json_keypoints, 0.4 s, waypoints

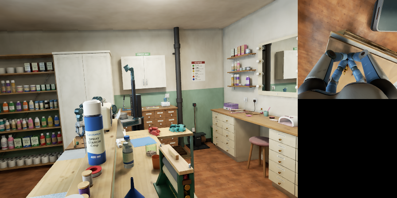R 658 279 32, 0 1 -100, -72 69 0, 8, tips 0 -13 157, 13 0 156, 0 14 157, -14 0 156. Base. Camera 926 2220 564, -51 -86 -10, -86 51 -6
{"arm": {"points": [657.7, 277.9, 152.0, 667.8, 269.0, 32.0, 647.7, 288.2, 32.1], "thumb": [0.0, -12.8, 156.6], "index": [13.0, 0.0, 156.2], "middle": [0.0, 14.0, 156.6], "ring": [-13.8, 0.0, 156.1]}, "base": [0.0, 0.0, 0.000]}

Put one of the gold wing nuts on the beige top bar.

{"arm": {"points": [657.7, 278.2, 155.8, 664.8, 270.9, 35.8, 650.5, 284.9, 35.8], "thumb": [0.0, 1.4, 148.5], "index": [-6.6, 0.0, 143.8], "middle": [0.0, -7.1, 143.9], "ring": [6.4, 0.0, 143.6]}, "base": [0.0, 0.0, -0.001]}
